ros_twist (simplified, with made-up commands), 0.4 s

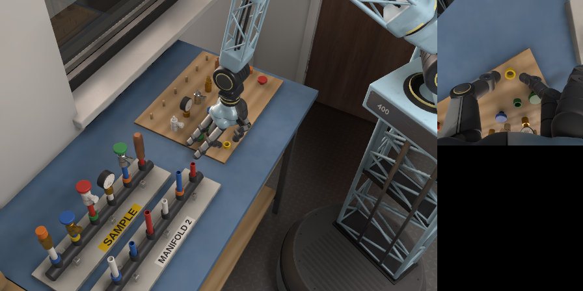R 399 -409 45, 1 0 -100, 98 -17 1, 39, tips 0 -32 176, 30 123 159, 0 30 178, -30 122 159. Base. Camera 1024 362 1154, -40 -52 -75, -81 59 2

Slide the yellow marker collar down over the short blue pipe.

twist: {linear: {x: 0.000, y: -0.001, z: -0.019}, angular: {x: 0.00, y: 0.00, z: 0.00}}
gripper: {position: 0.039}
thumb: {thumb_x: 0.000, thumb_y: 0.000, thumb_z: 0.000}
index: {index_x: 0.000, index_y: 0.000, index_z: 0.000}
middle: {middle_x: 0.000, middle_y: 0.000, middle_z: 0.000}
ring: {ring_x: 0.000, ring_y: 0.000, ring_z: 0.000}
cmd_vel: {linear: {x: 0.000, y: 0.000}, angular: {z: 0.000}}
